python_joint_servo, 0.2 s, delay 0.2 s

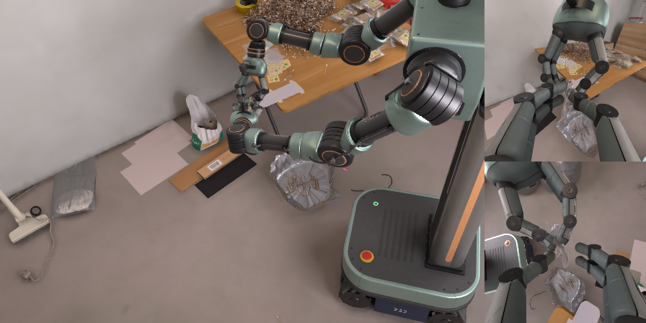R joints 35 0 64 32 -96 18, 608 -120 701, 4 52 -85, 97 -22 -9, 30, tips 0 -24 145, 12 23 147, -12 23 147. L joints 32 -11 47 66 -69 -6, 605 -88 710, 18 -94 -30, -98 -18 0, 0, tips 0 10 146, 12 -7 145, -12 -9 147. Torso joints 575. Camera 146 1086 1853, 27 -61 -75, -95 -29 -10
right.servo_j([0.618, 0.008, 1.118, 0.556, -1.673, 0.314])
right.gripper.move(0.030)
right.move_thumb(0.000, -0.024, 0.145)
right.move_index(0.012, 0.023, 0.147)
right.move_middle(-0.012, 0.023, 0.147)
left.servo_j([0.552, -0.190, 0.813, 1.154, -1.211, -0.106])
left.gripper.move(0.000)
left.move_thumb(0.000, 0.010, 0.146)
left.move_index(0.012, -0.007, 0.145)
left.move_middle(-0.012, -0.009, 0.147)
torso.move(0.575)

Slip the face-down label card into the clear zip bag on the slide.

right.servo_j([0.620, 0.007, 1.108, 0.555, -1.665, 0.311])
right.gripper.move(0.018)
right.move_thumb(0.000, -0.013, 0.146)
right.move_index(0.012, 0.015, 0.148)
right.move_middle(-0.012, 0.015, 0.148)
left.move_thumb(0.000, 0.009, 0.146)
left.move_index(0.012, -0.006, 0.145)
left.move_middle(-0.012, -0.008, 0.146)
